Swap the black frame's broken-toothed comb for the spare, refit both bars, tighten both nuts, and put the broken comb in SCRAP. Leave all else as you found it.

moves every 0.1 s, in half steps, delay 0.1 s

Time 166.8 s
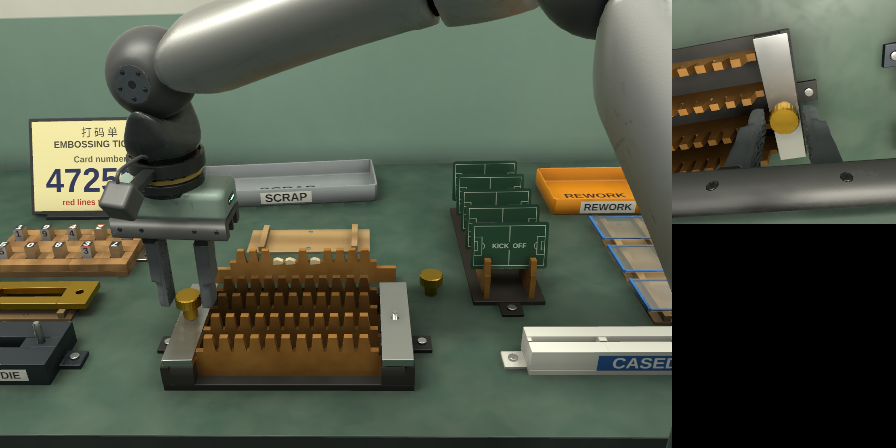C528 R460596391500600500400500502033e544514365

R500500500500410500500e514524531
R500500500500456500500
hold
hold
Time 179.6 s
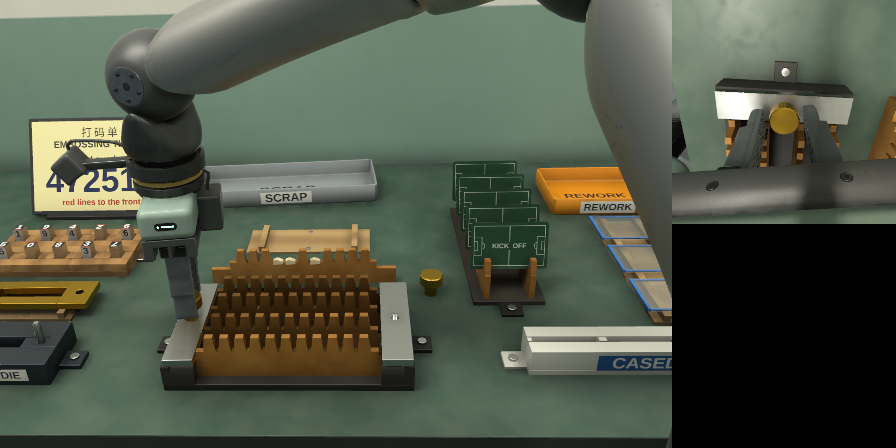C528 R460596391500600500480500598033e539510356

R500500500500382500500
R500502498500382500500
R500502500500384500500
R500500500500384500500
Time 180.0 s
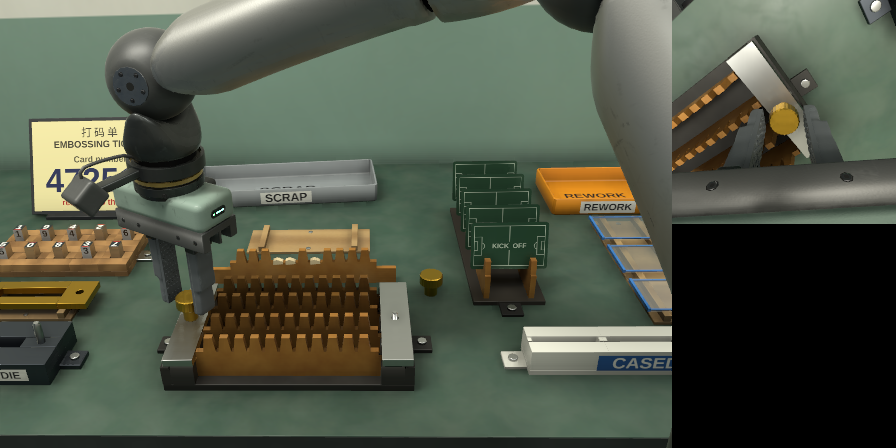C528 R460596391500600500411500545033e542513362

R500500500500382500500e516526538
R500500500500390500500
R500500502500432500500
R500500500500476500500
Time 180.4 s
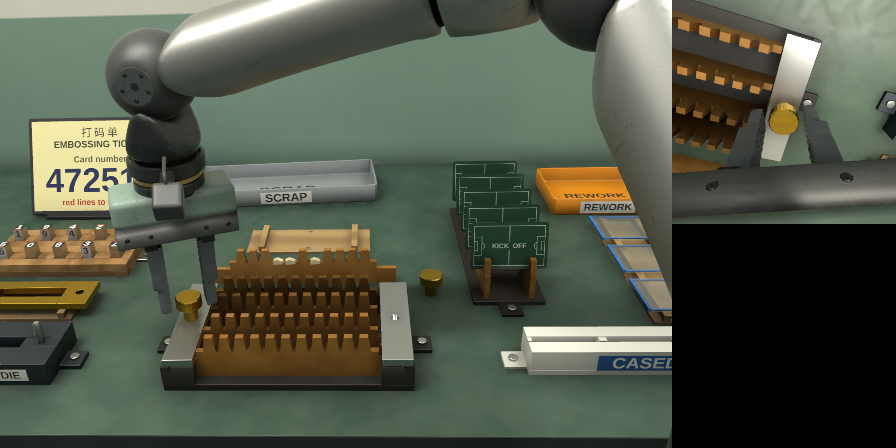C528 R460596391500600500408500461033e546518370

R500500500
hold
R500500500500502500467
hold
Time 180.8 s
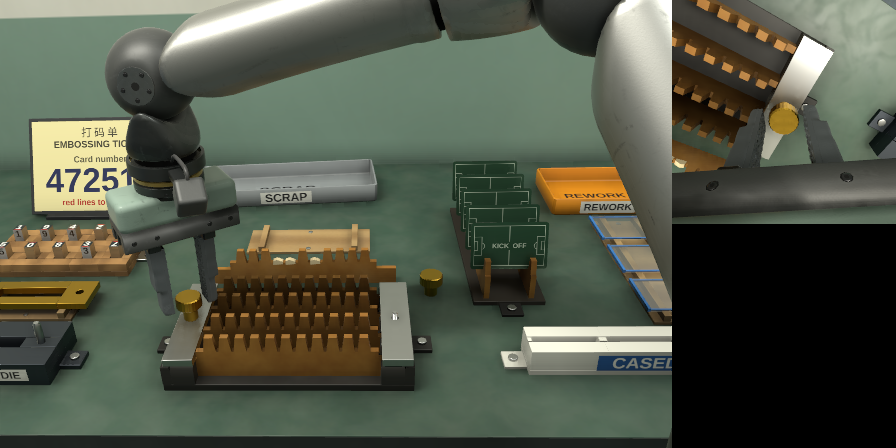C528 R460596391500600500413500451033e546519370

R500500500500500500500
hold
R500500500500508500500
R500500500500550500500
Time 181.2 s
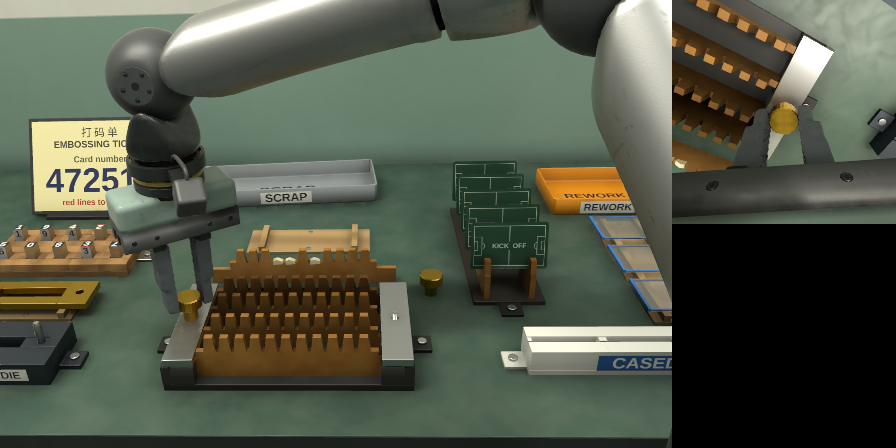C528 R460596391500600500413500451024e546519370

R500500500500594500500
R500500500500614500500
R500500500500618500500
R500500500500618500500
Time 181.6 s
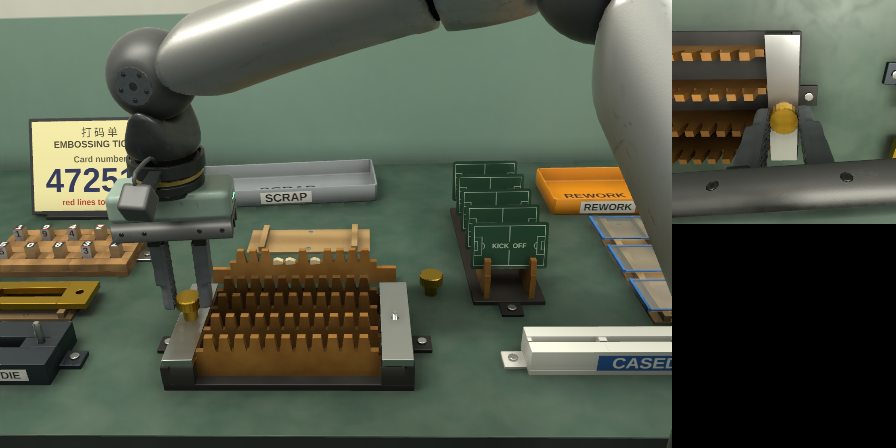C528 R460596391500600500400500508024e544515365

R500500500500618500500
R500500500500618500500
R500500500500618500500
R500500500500618498500
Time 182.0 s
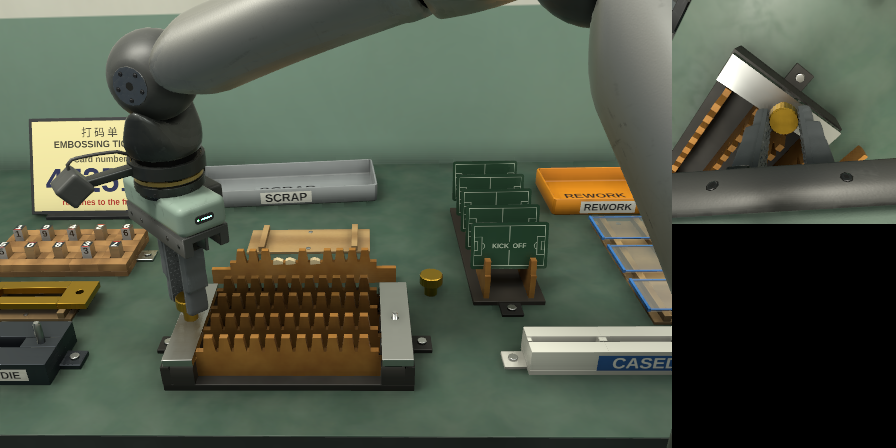C528 R460596391499600500444500583024e540511358

R500500500500618498500e486492479
R500500500500618500500
R500500500500618500500
R500500500500616500500
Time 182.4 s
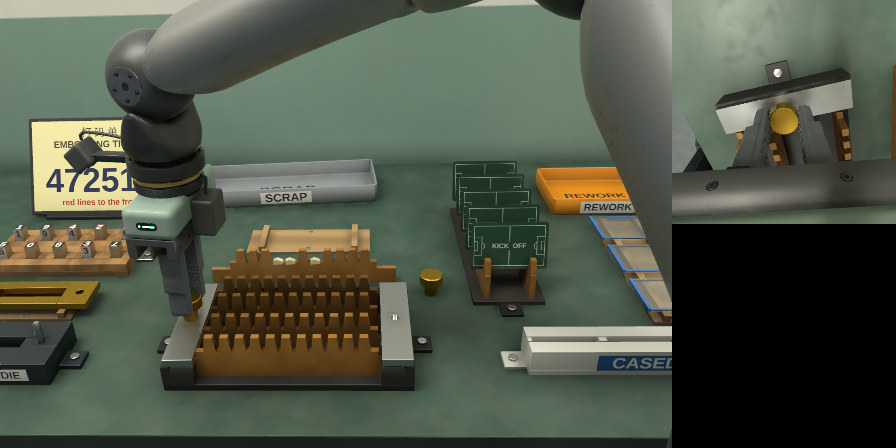C528 R460596391500600500530500595024e537509353

R500500500500618500500
R500500500500618500500
R500500500500618500500
R500500500500618500500
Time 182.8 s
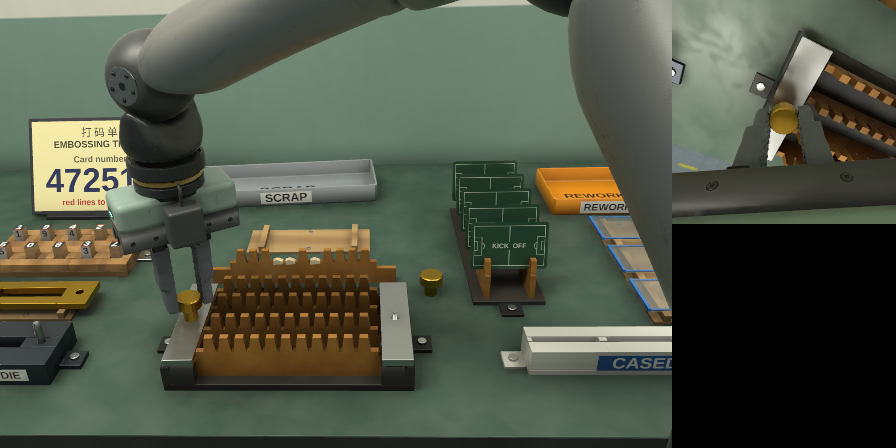C528 R460596391500600500593500536024e533507347

R500500500500618500500
R500500500500618500500
R500500500500618500500
R500500500500618500500
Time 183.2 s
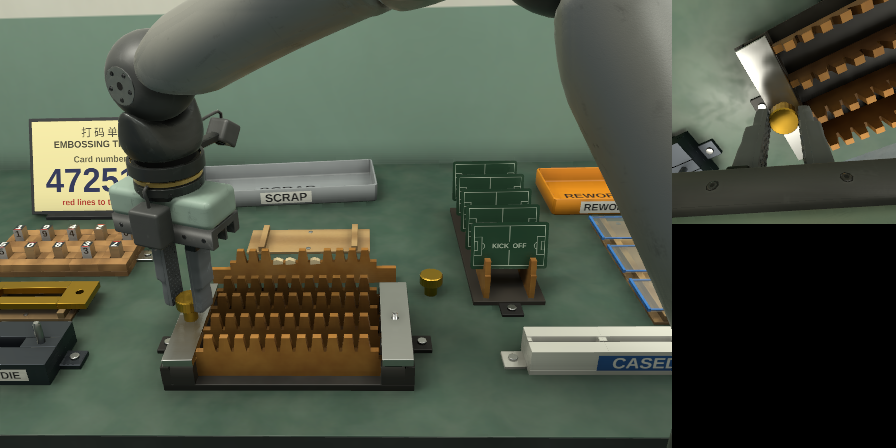C528 R460596391500600500586500450024e530506343

R500500500500618500500
R500500500500618500500
R500500500500610500500
R500500500500568500500
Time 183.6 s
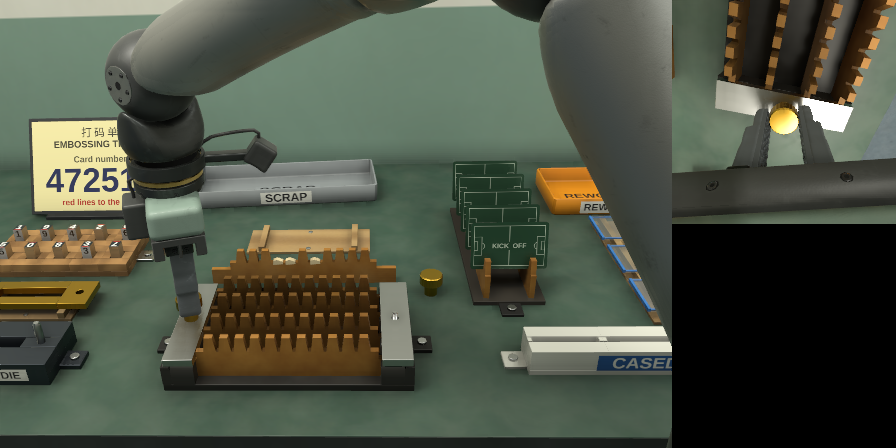C528 R460596391500600500514500401024e527506339

R500500500500524500500
hold
hold
R500500500500500500510
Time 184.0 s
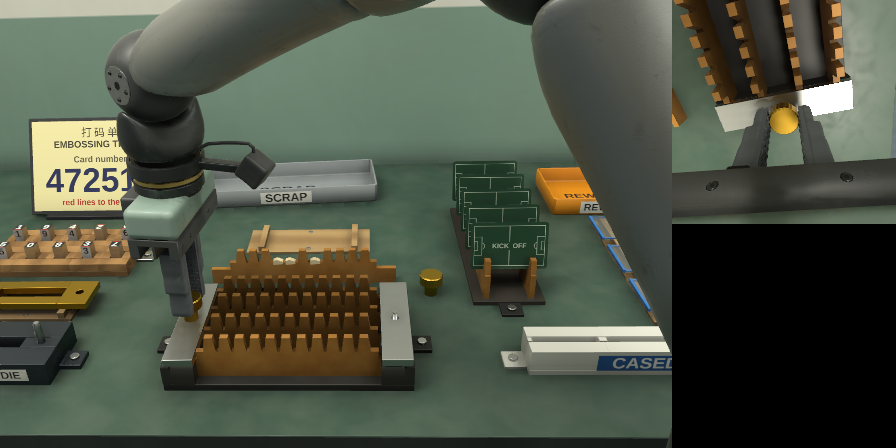C528 R460596391500600500484500401024e526506337

R500500500500500500509
hold
hold
R500500500500492500500
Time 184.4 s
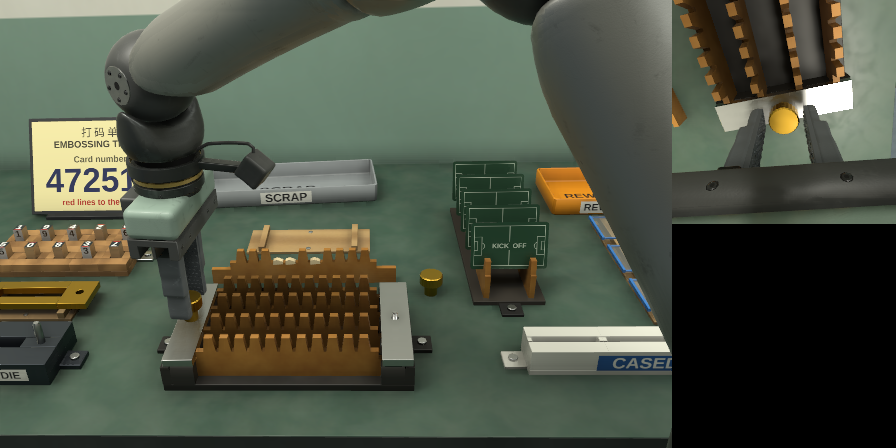C528 R460596391500600500483500401033e526506337

R500500500500450500500
R500500500500408500500
R500500500500390500500
R500500500500386500500
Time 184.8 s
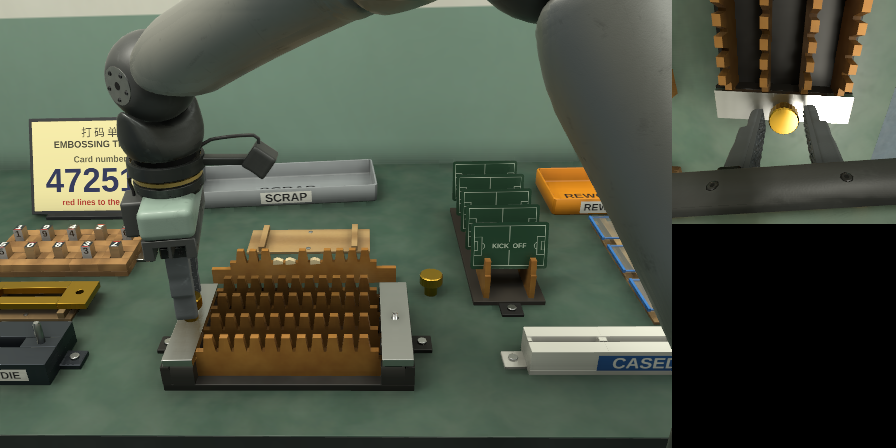C528 R460596391500600500520500402033e527506339

R500500500500384500500
R500500500500386500500
R500500500500386500500e517504524
R500500500500386500500
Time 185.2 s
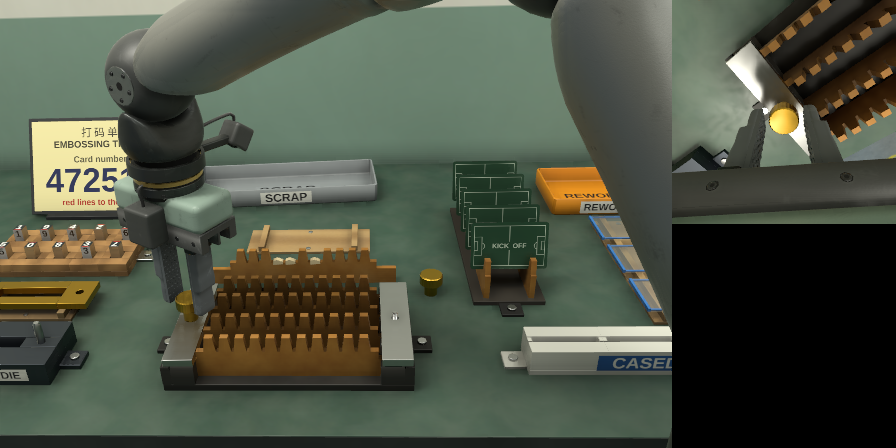C528 R460596391500600500587500452033e530506343

R500500500500386500500
R500502498500386498500
R500502500500386498500
R500500500500384500500
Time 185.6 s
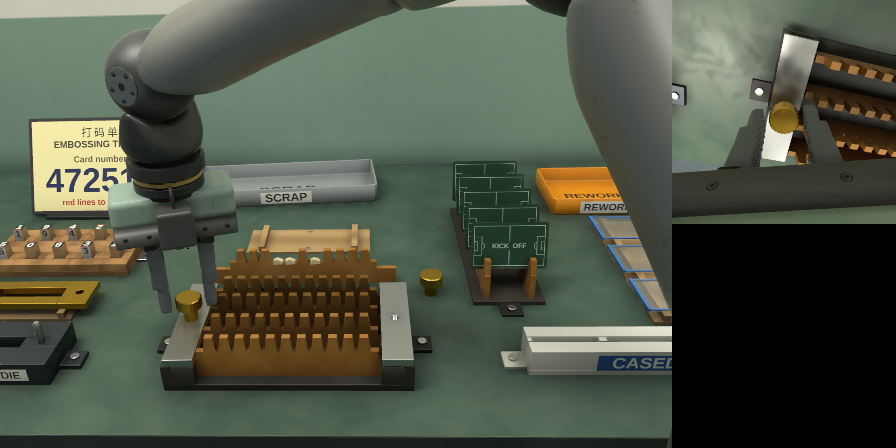C528 R460596391500600500593500536033e533507347

R500498500500384500500
R500500500500386500500
R500502500500386500500
R500500500500386500500
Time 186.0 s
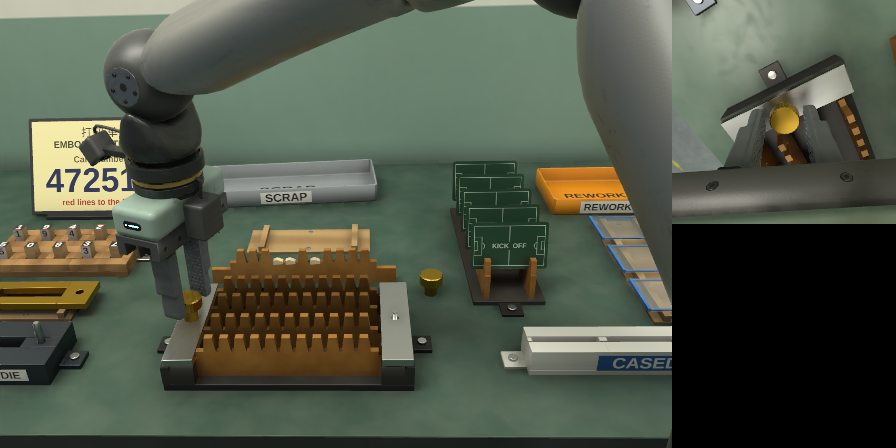C528 R460596391500600500532500595033e536508352

R500500500500386500500
R500500500500386500500e518514532
R500500500500386500500
R500500500500386500500
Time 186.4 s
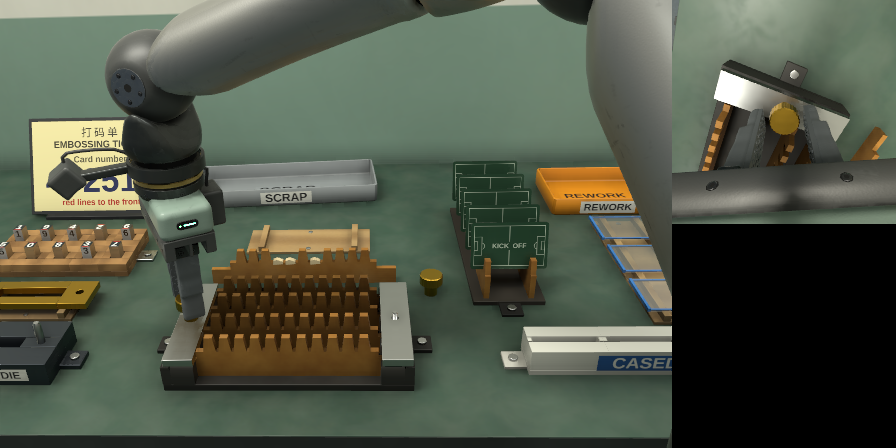C528 R460596391500600500449500586033e540511358

R500500500500386500500
R500500500500394500500
R500500500500434500500
R500500500500476500500
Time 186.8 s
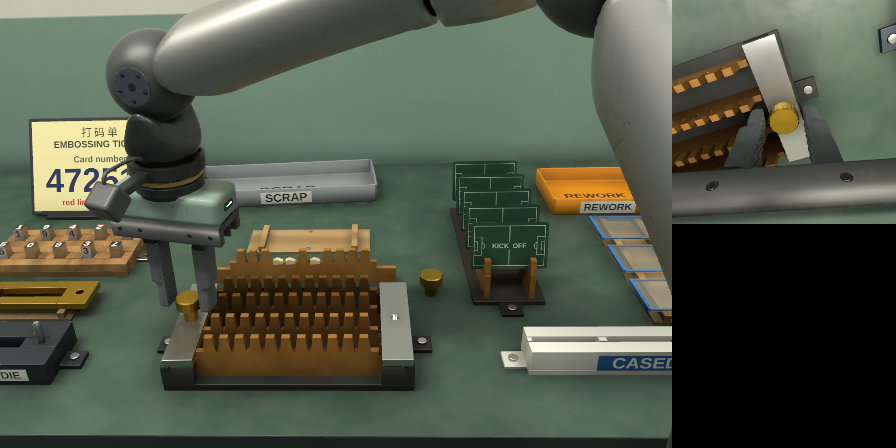C528 R460596391500600500402500519033e543514364

R500500500
hold
R500500500500502500467
hold
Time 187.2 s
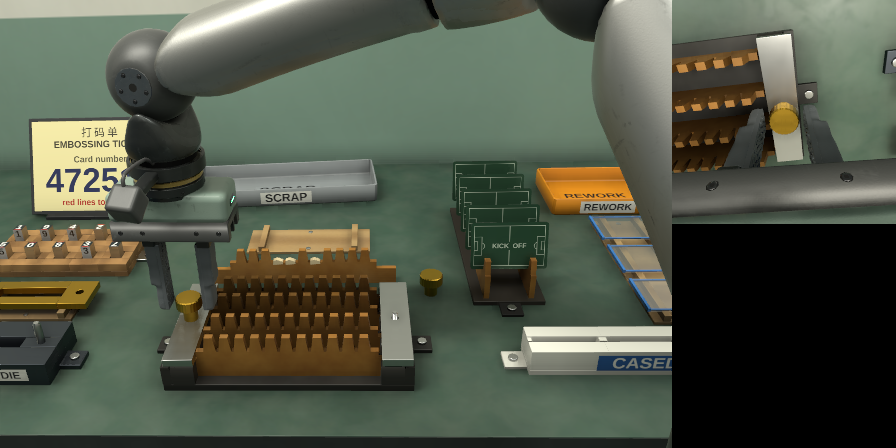C528 R460596391500600500400500508033e544515365

hold
hold
R500500500500508500500
R500500500500548500500
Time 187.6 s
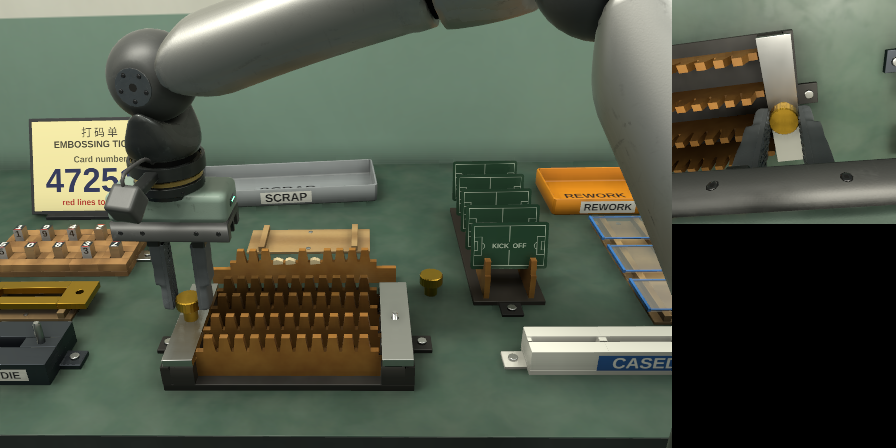C528 R460596391500600500400500509024e544515365

R500500500500590500500
R500500500500610500500
R500500500500614500500
R500500500500614500500
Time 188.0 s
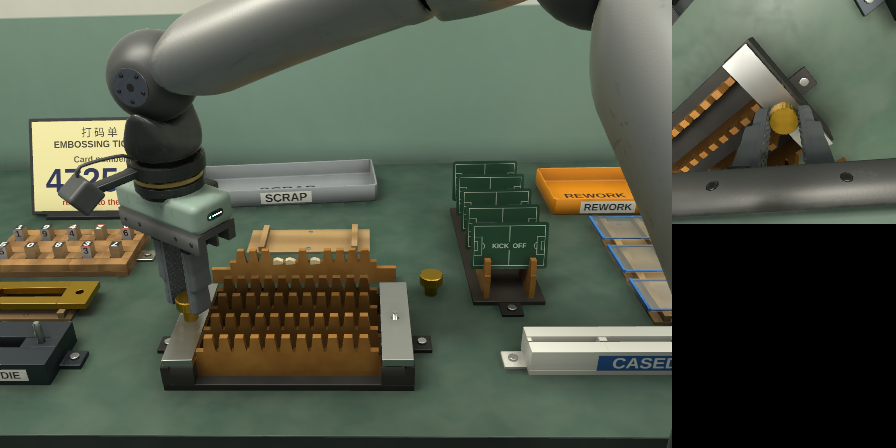C528 R460596391500600500428500569024e541512360

R500500500500614500500
R500500500500616500500
R500500500500616500500e488494481
R500500500500614500500
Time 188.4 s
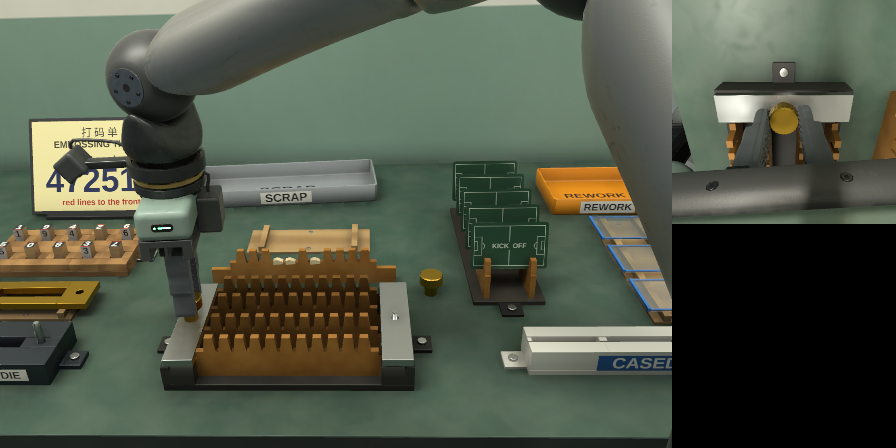C528 R460596391500600500507500600024e537509354

R500500500500614500500
R500500500500614500500
R500500500500614500500
R500500500500614500500
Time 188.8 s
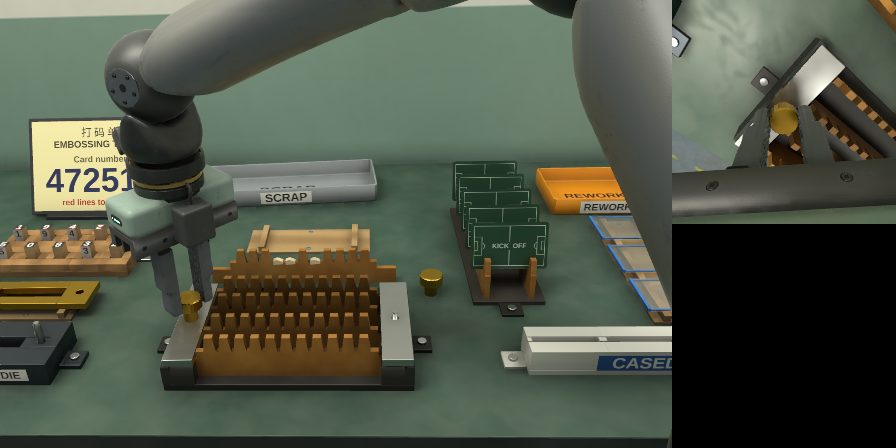C528 R460597391500600500581500559024e534508350

R500500500500616500500
R500500498500616500500
R500500498500614500500
R500500498500614500500
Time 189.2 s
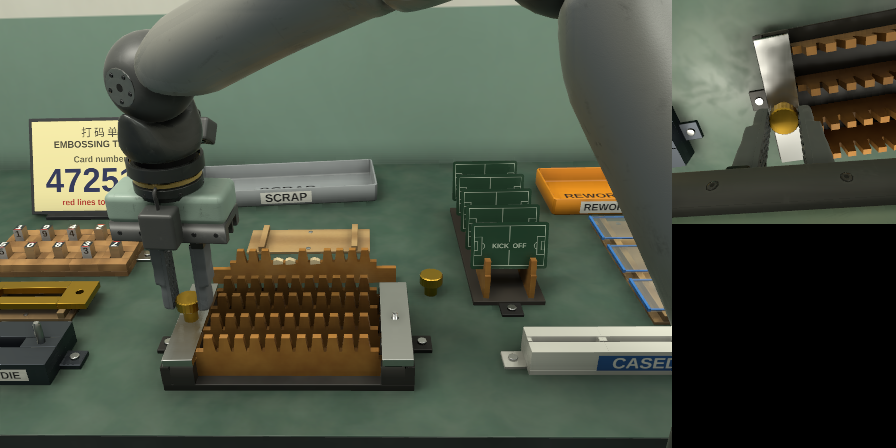C528 R460597391500600500597500476024e531507345

R500500500500614500500
R500500500500614500500
R500500498500614500500
R500500500500616500500
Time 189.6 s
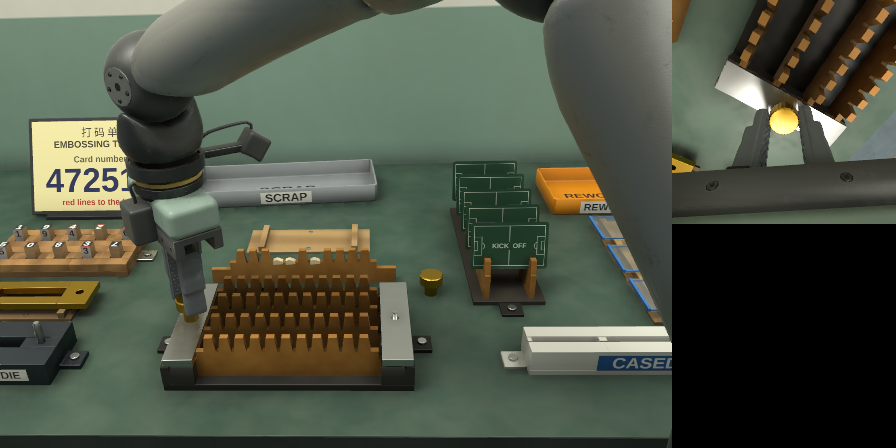C528 R460597391500600500545500411025e528506341

R502500500500610500500
R500500500500568500500
R500500500500526500500
hold
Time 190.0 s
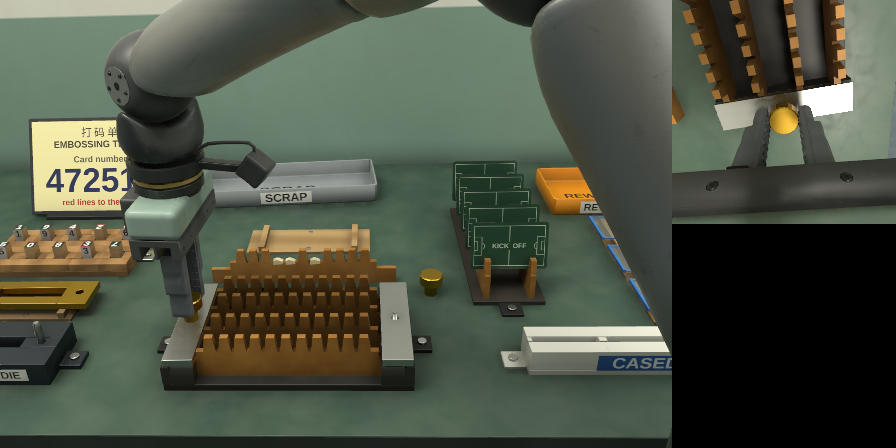C528 R460597391500600500485500401025e526506338

hold
R500500500500502500515
hold
hold
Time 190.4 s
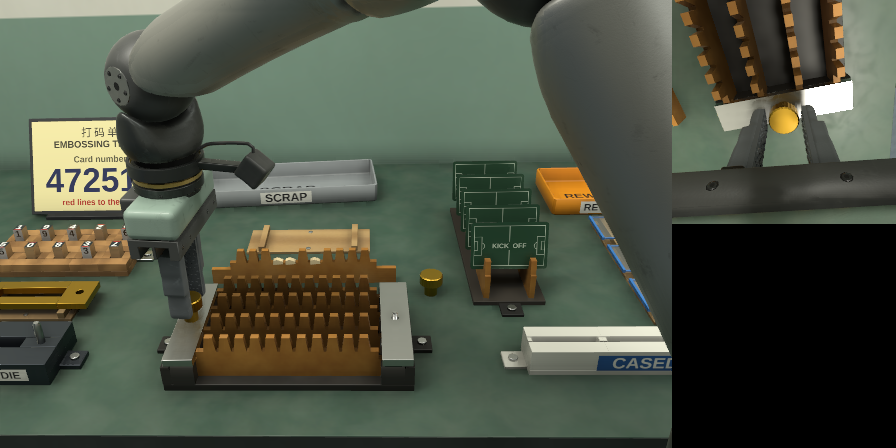C528 R460597391500600500484500401040e526506338

hold
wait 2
R500486500
R504472500500498500500
R519470504500488500500
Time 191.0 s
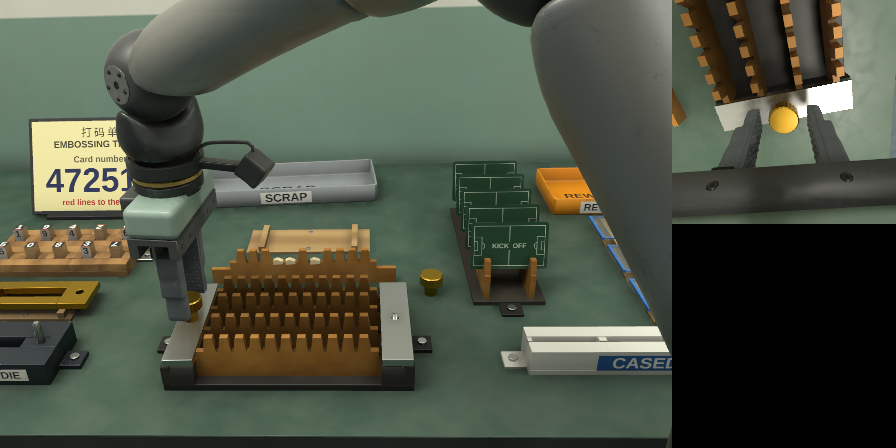C528 R460595391500600500484500401040e526506337

R538478512500472500500
R567488523500450500500
R594498532500430500500
R611504538500418500500
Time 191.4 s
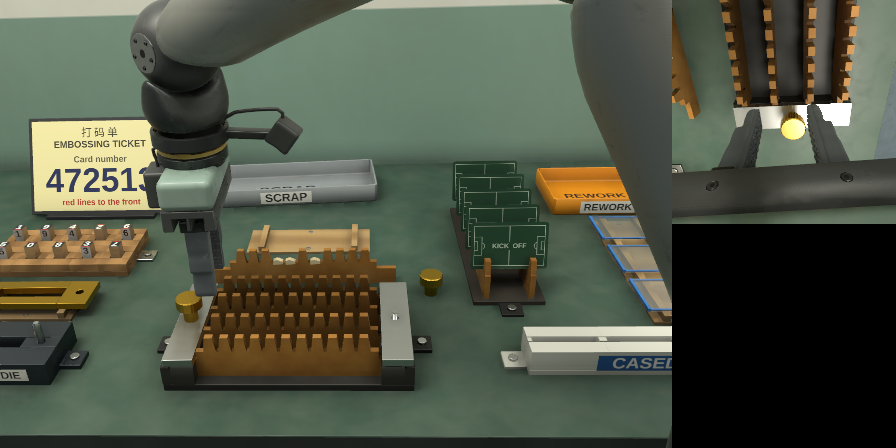C528 R468591394500600500506500400040e532503337

R617506537500412500500
R619506539500410500500
R621504539500408498503
R619504539500408498500
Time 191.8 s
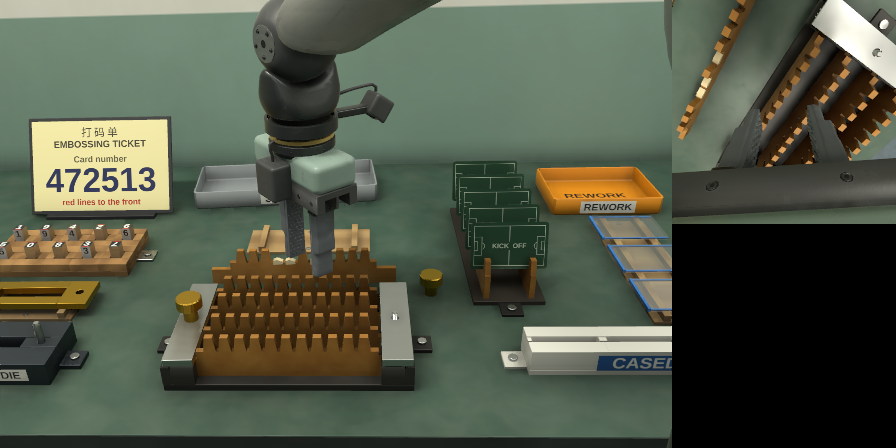C528 R493592402499600500565500424040e545499336

R615506537500412500500
R598512533500424500500
R577516526500440498500
R546524515500464498500
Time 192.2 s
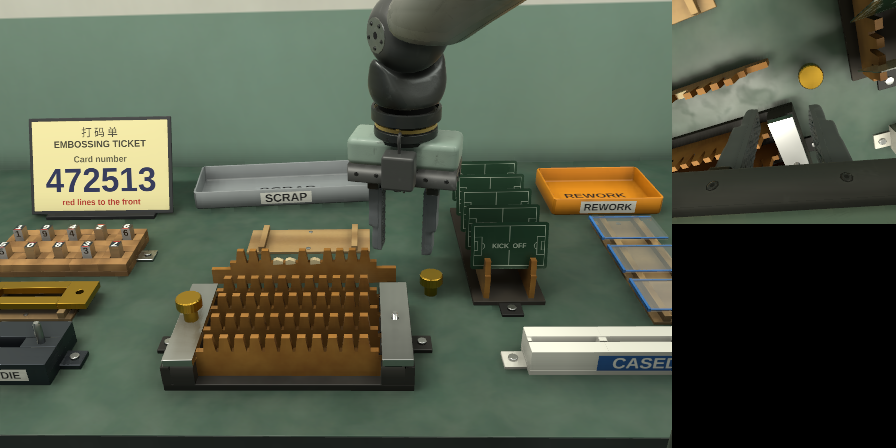C528 R518593410499600500598501478043e554497336

R521528508500484500500
R504518502
hold
R500500500
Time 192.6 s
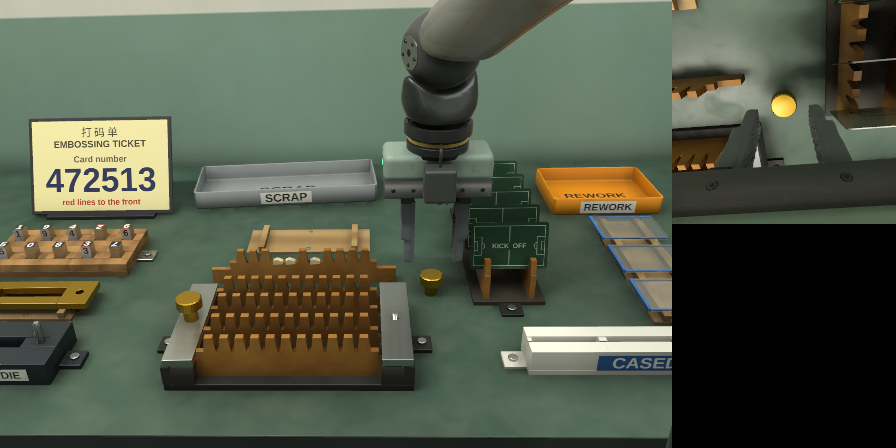C528 R524598412500600500600500495043e556498338

hold
R500502500
R500516500
R500530500
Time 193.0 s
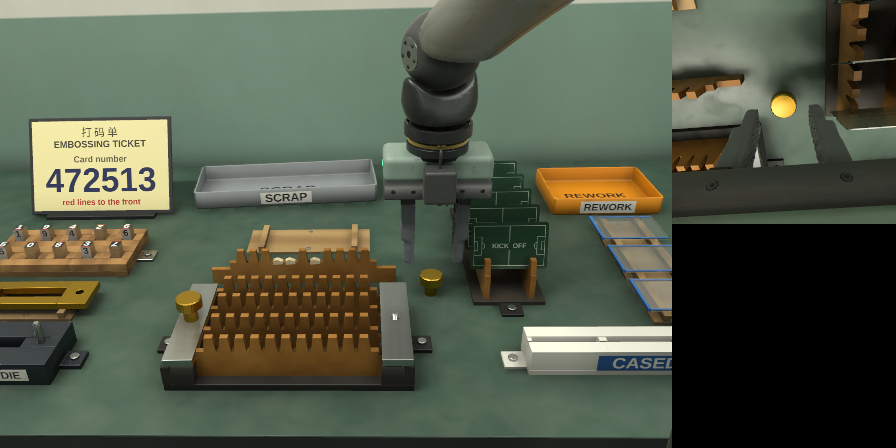C528 R524599412500600500600500495043e556498338

R500534500
R500530500
R500518500
hold
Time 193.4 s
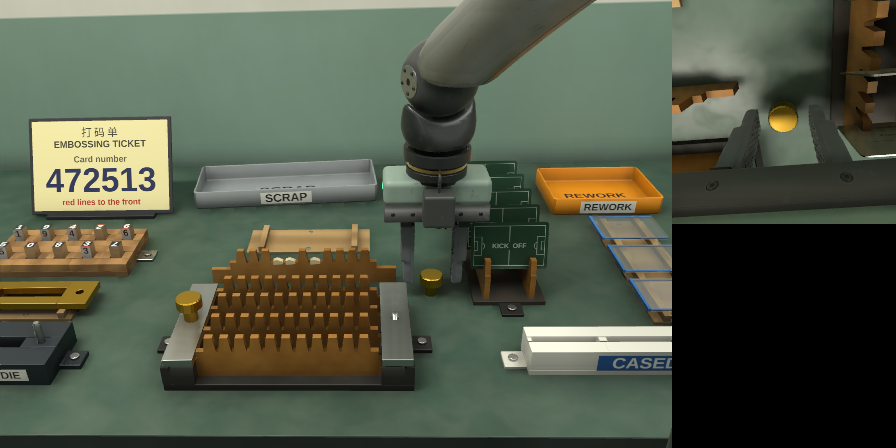C528 R524605412500600500600500495043e555499341

hold
R500500500500500500460
R500500500500500500460
R500500500500500500469
hold
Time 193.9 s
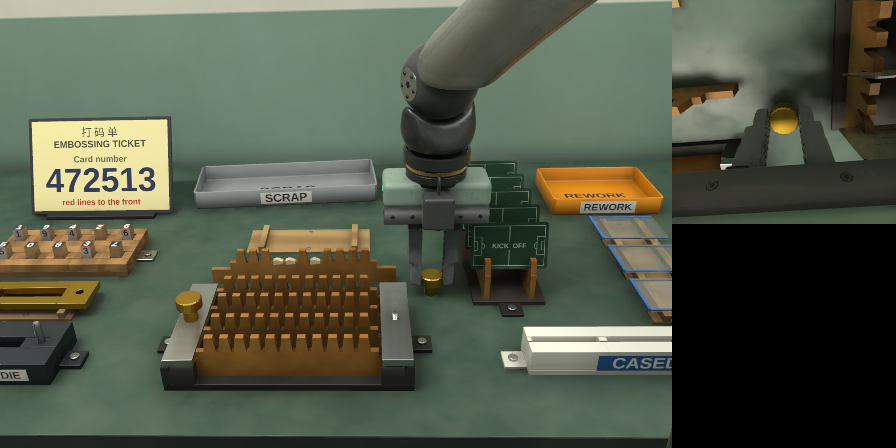C528 R524606412500600500600500495025e554499342

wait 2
R500484500
R500464500
R498440498502494500500
R498428496500486500500
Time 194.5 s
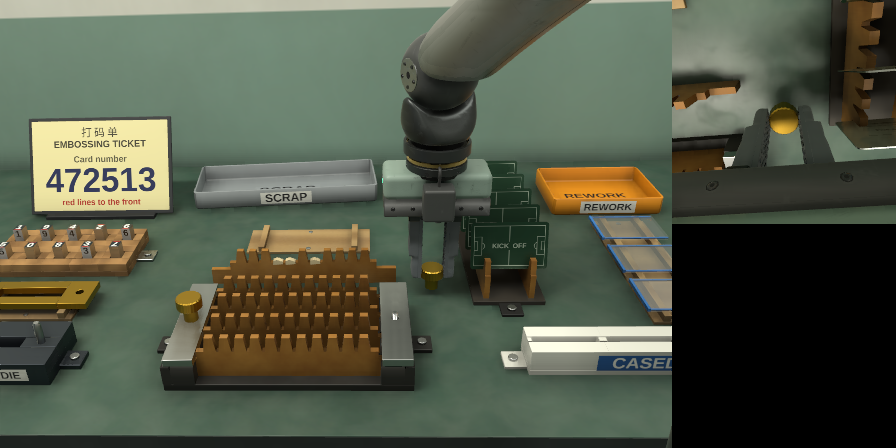C528 R524602412500600500600500495025e555498340

R495442491500466500500
R492468485500444498500
R487486477500422498500
R485496472500408500500
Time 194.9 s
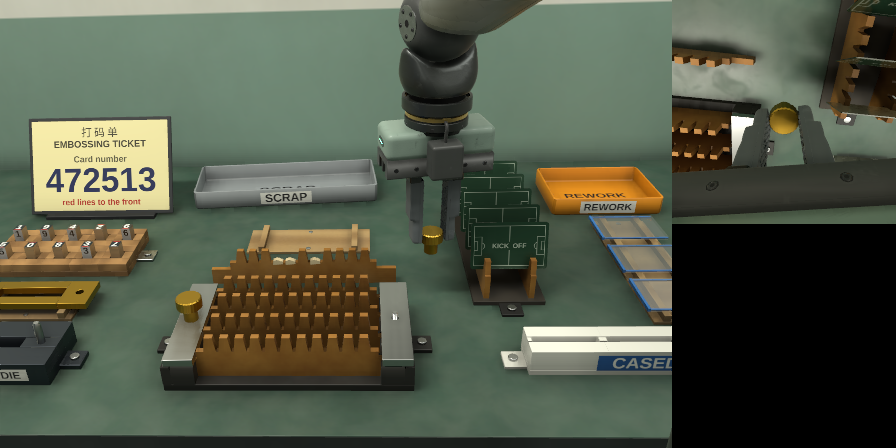C528 R523590410500600501598500521025e557496334

R485500470500402500500
R485500470500400500500
R485500472498400500500
R485498472500400500500
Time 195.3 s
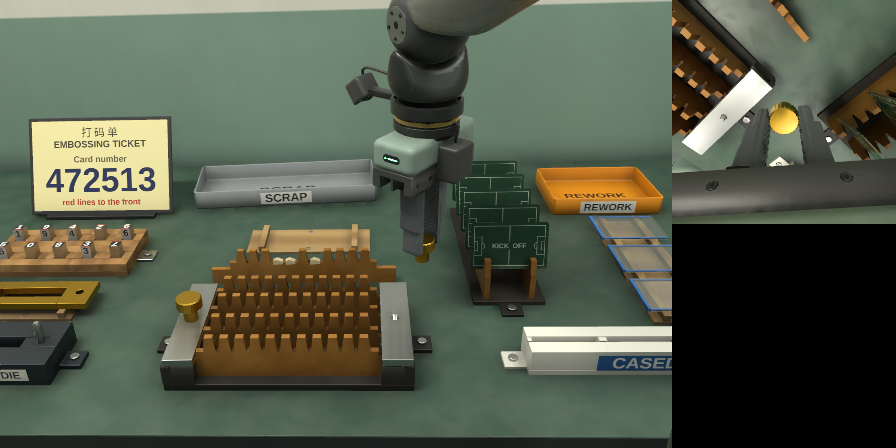C528 R520590404500600501559500581025e558495330

R485498472500400500500
R485500470500400500500
R485500472500400500500
R485498472500400500500
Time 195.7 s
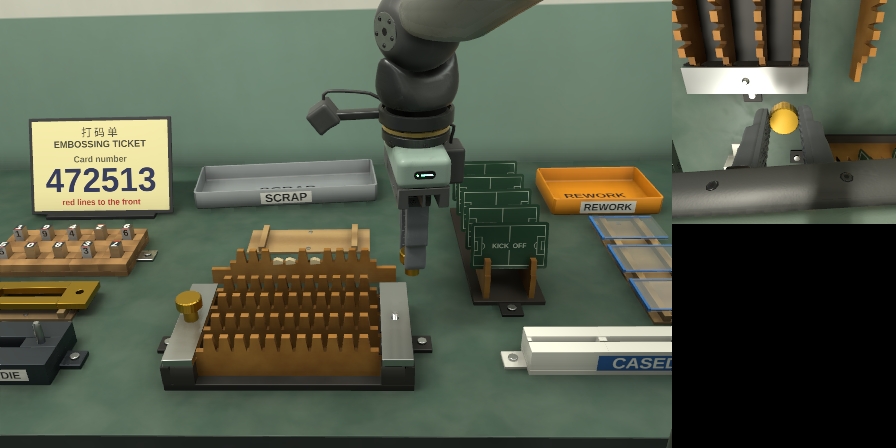C528 R517590397500600500487500599025e559494326

R485500472500400500500
R485500472500402500500
R487500475500418500500
R490504483500438500500
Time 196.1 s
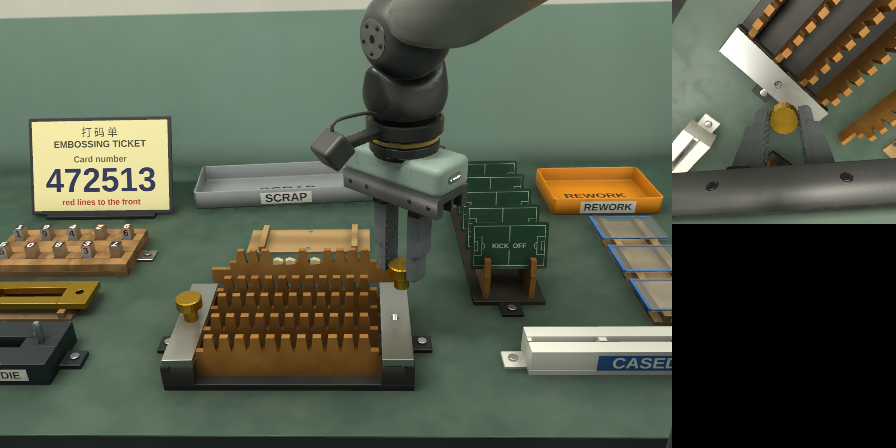C528 R513589391500600500422500563025e560493323

R495514491500462500500
R497520494500482500500
R500516498
hold
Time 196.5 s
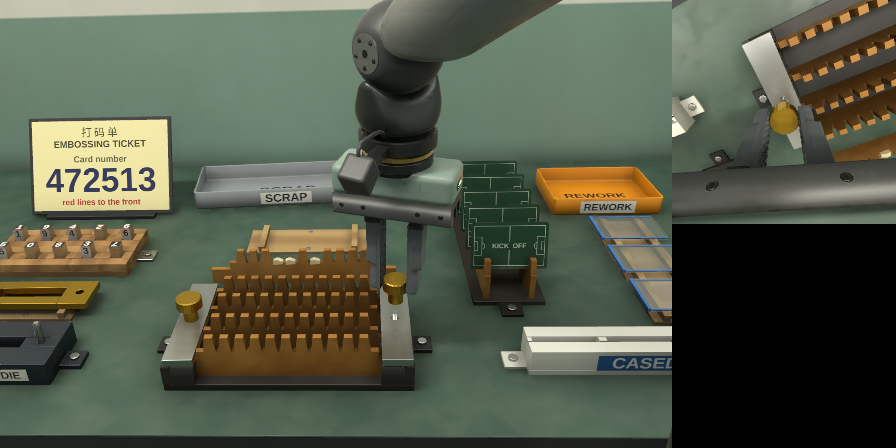C528 R512592388500600500406500535025e559493323

hold
hold
R498504500
R498510500
R500512500
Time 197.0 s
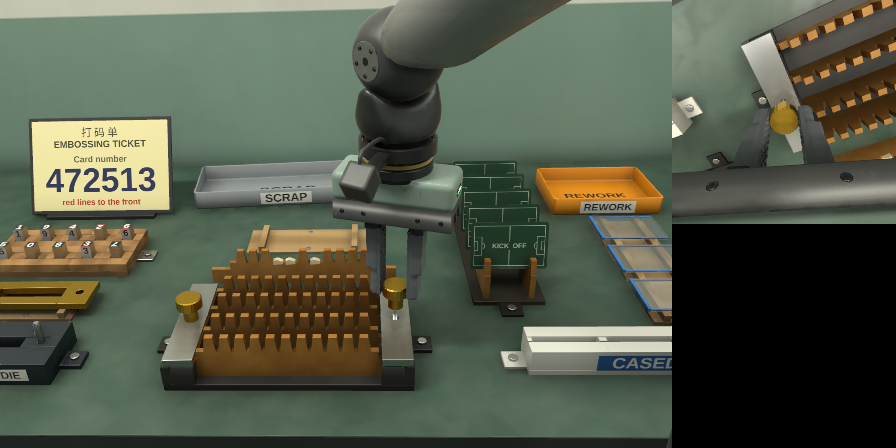C528 R512593388500600500406500535025e559493323

R500508500
R500508500
R500508500
R500504500
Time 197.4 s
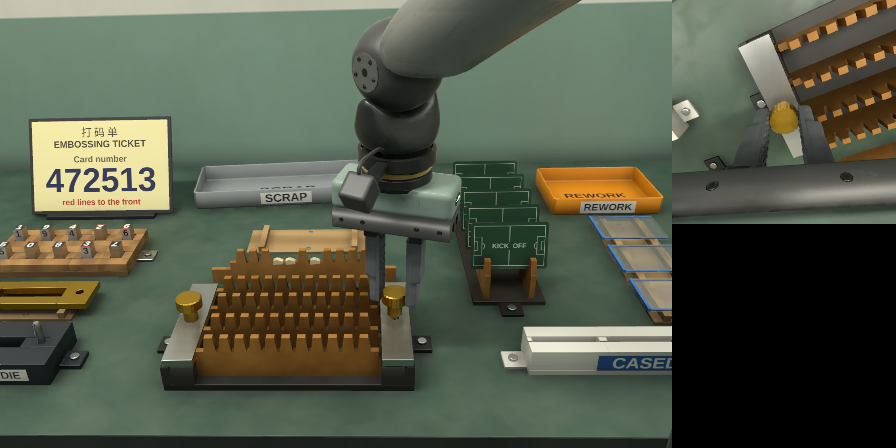C528 R512595388500600500406500535025e559493324

hold
hold
R500504500500548500500
R500504500500596500500
R500504500500614500500
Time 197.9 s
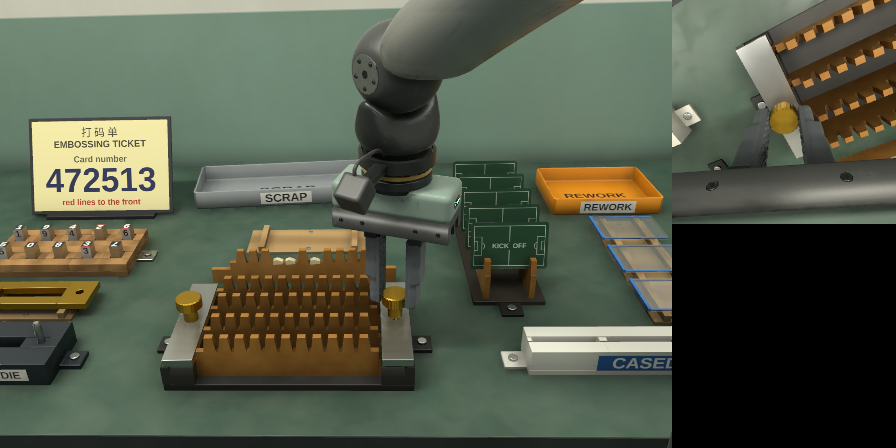C528 R512596388500600500412500548025e559493324

R500504500500616500500
R500504500500616500500
R500504500500618502500
R500504500500618502500
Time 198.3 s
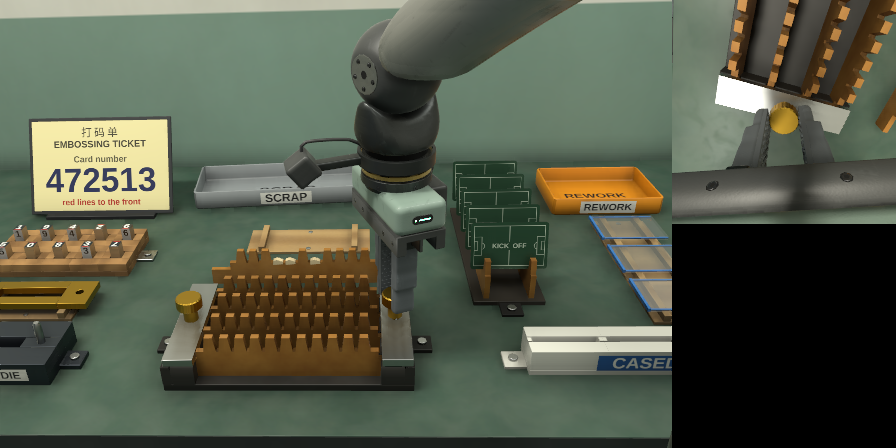C528 R512596388500600500479500598025e558493324

R500504500500616500500
R500504500500616500500
R500504500500616500500
R500504500500618500500
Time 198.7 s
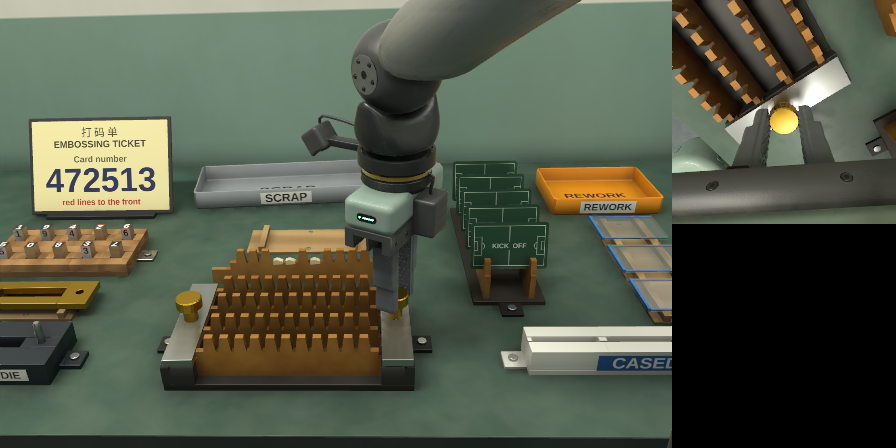C528 R512596388500600500562500579025e558493324

R500504500500618500500
R500504500500616500500
R500504500500616500500
R500504500500618500500
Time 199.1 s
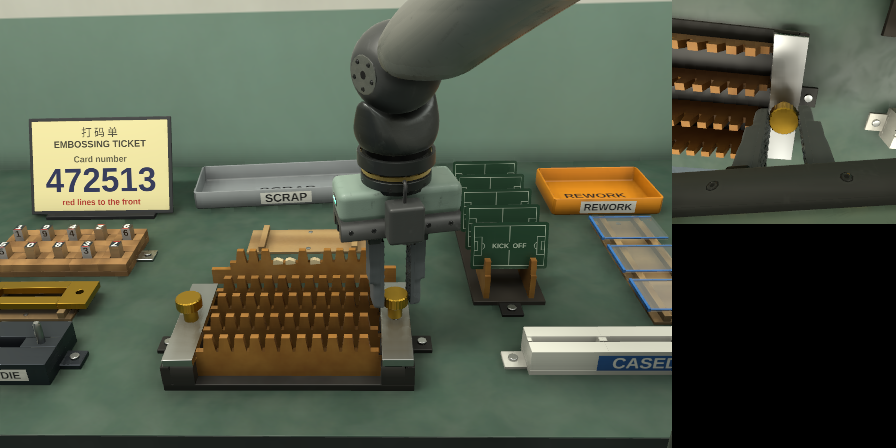C528 R512596388500600500600500503025e557493324

R500504500500618500500
R500504500500616500500
R500504500500616500500
R500504500500616500500
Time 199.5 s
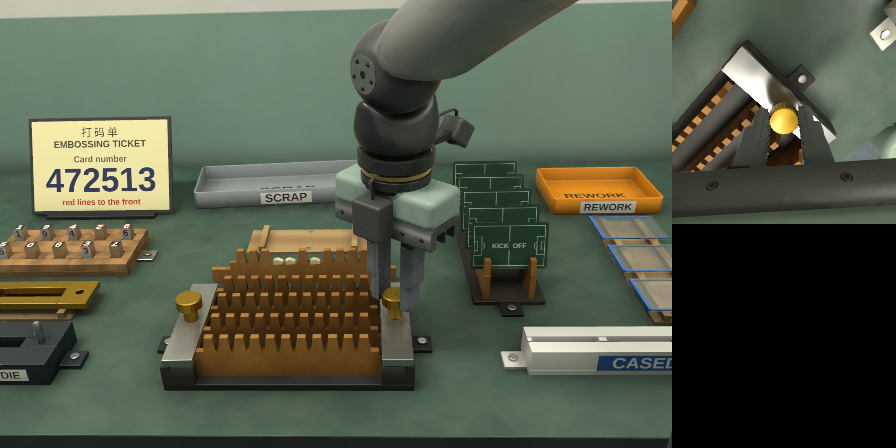C528 R512596388500600500566500425025e557493323

R500504500500616500500
R500504500500618500500
R500504500500610500500
R500504500500572500500
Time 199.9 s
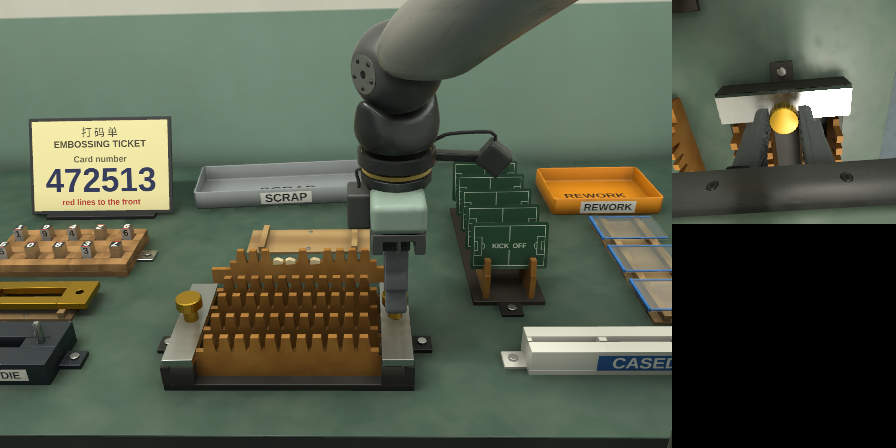C528 R512596388500600500484500401025e557493323

R500504500500534500500
R500504500500518500500
R500504500500514500500
R500504500500512500500
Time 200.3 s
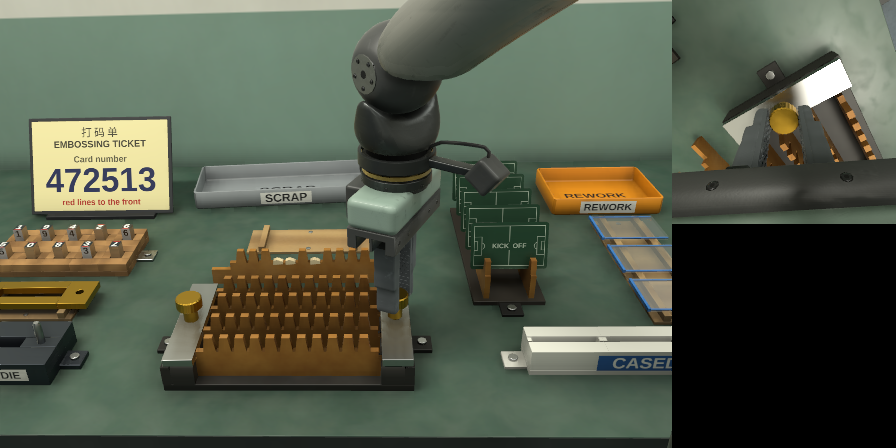C528 R512596388500600500450500413025e556493323

R500504500500512500500
R500504500500512500500
R500504500500512500500
R500504500500512500500
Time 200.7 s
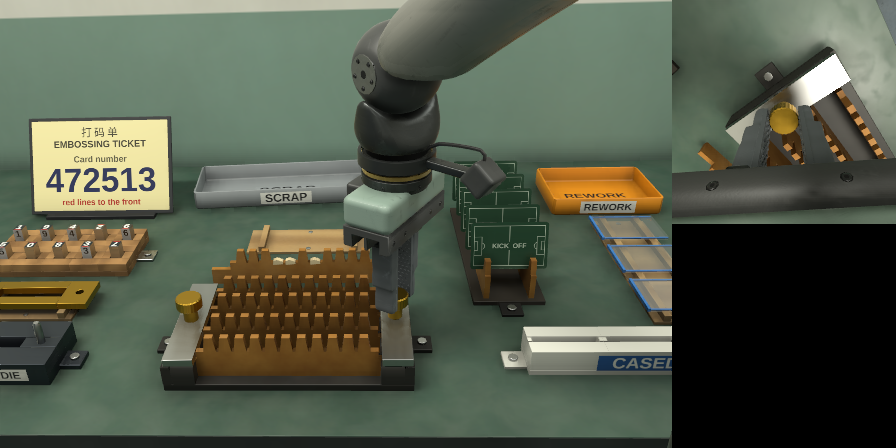C528 R512596388500600500443500418025e556493323

R500504500500512500500
R500504500500512500500
R500504500500512500500
R500504500500512500500
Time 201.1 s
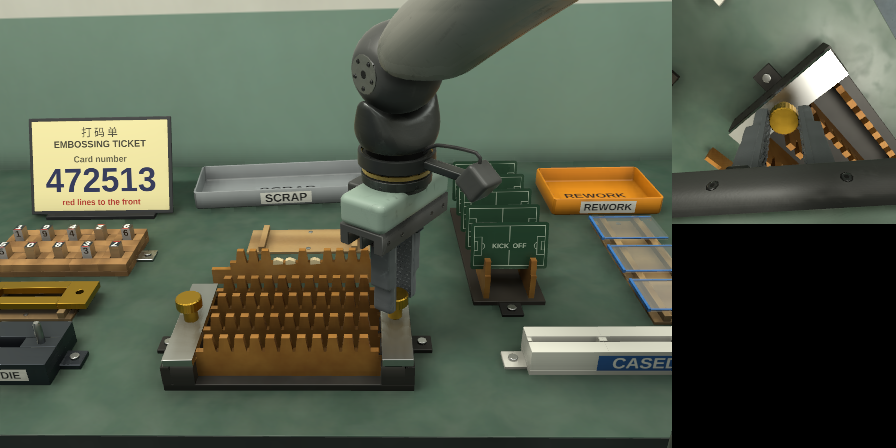C528 R512596388500600500436500423025e556493323

R500504500500512500500
R500504500500512500500
R500504500500512500500
R500504500500512500500
